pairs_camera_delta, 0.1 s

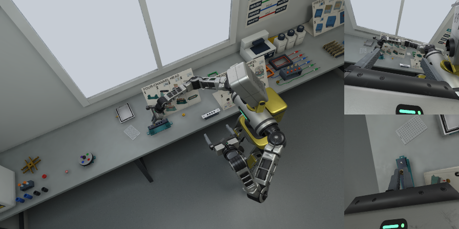R -141 50 1784, -35 67 66, -38 -74 55, 11. L 225 88 1188, -30 -61 74, 92 -39 5, 110. Base. Camera 1629, -15 -53 -83

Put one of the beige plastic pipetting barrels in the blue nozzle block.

R: position x=+3 y=+9 z=+15 grip=-11 | L: position x=+0 y=+0 z=+0 | base forward=+0 left=+0 turn_left=+0.0
